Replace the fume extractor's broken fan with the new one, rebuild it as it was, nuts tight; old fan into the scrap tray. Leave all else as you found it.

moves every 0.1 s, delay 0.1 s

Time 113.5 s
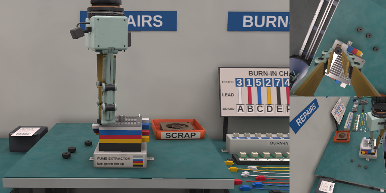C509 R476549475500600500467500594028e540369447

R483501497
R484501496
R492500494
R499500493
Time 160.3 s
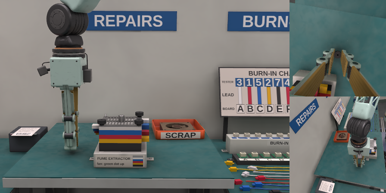C509 R448573500500600500497500600021e520403463

R500466500500483500500
R500465500500482499500
R500466500499483499500
R501467500499483499500
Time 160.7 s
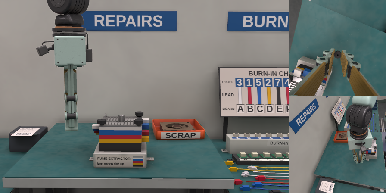C509 R448559500499600501474499597021e525393460

R507469500500483500500
R515472499500483500500
R523479498500483499500
R529488497500483499500
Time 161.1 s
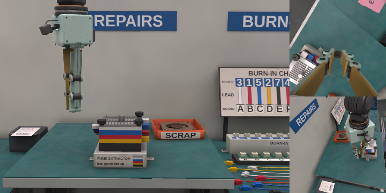C509 R451545499499600500450499587021e532384458

R532495496499483499500
R534499496499483499500
R533503496500483499500
R529507496500485498500
